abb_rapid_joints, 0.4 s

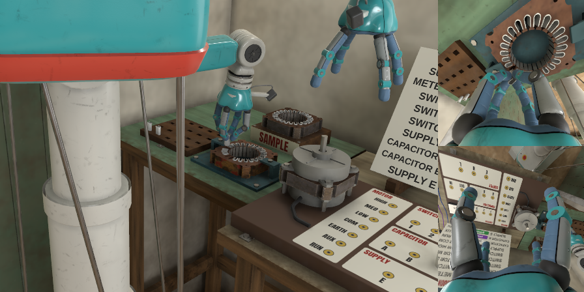R joints 82 22 -80 88 84 -82 -8, 419 -6 322, 0 0 -100, 0 100 0, 126, tips 0 -73 123, 72 0 123, 0 72 123, -72 0 123. L joints 5 5 11 89 -2 -99 125, 344 385 74, -9 10 -99, 70 -70 -13, 10, tips 0 12 123, 7 0 123, 0 -11 123, -10 0 124. Torso joints 681. Base. Camera -24 -689 534, 28 87 -40, 96 -28 6
T_ROB_R: MoveAbsJ [82.0,21.6,-79.7,87.9,84.0,-82.2,-7.8], vmax, fine, tool0;
T_ROB_R: g_MoveTo 126.1;
T_ROB_R: Set_thumb [0.0,-72.6,123.2];
T_ROB_R: Set_index [72.4,0.0,123.3];
T_ROB_R: Set_middle [0.0,72.4,123.3];
T_ROB_R: Set_ring [-72.4,0.0,123.3];
T_ROB_L: MoveAbsJ [5.1,4.9,10.9,88.8,-2.5,-98.5,124.5], vmax, fine, tool0;
T_ROB_L: g_MoveTo 9.9;
T_ROB_L: Set_thumb [0.0,12.3,123.3];
T_ROB_L: Set_index [7.4,0.0,123.3];
T_ROB_L: Set_middle [0.0,-11.0,123.3];
T_ROB_L: Set_ring [-10.1,0.0,123.6];
Set_torso [681.5];
Set_base [0.0,0.0,0.0];

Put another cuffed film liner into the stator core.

T_ROB_R: MoveAbsJ [82.0,21.5,-79.7,87.8,84.0,-82.2,-7.7], vmax, fine, tool0;
T_ROB_L: MoveAbsJ [5.0,5.5,12.2,88.3,0.5,-97.9,121.9], vmax, fine, tool0;
T_ROB_L: g_MoveTo 0.0;
T_ROB_L: Set_thumb [0.0,3.3,118.3];
T_ROB_L: Set_index [-2.6,0.0,117.3];
T_ROB_L: Set_middle [0.0,2.0,116.3];
T_ROB_L: Set_ring [3.9,0.0,115.6];
Set_base [0.1,0.0,0.0];
